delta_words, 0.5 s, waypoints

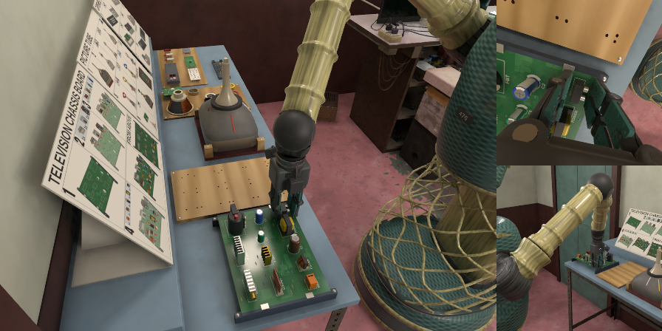R 101 620 564, 0 100 0, 96 0 26, 31. Camera 658, 1 65 76, 100 -2 0

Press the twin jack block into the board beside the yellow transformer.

R up 9 near 1 tipaway 0 open 1
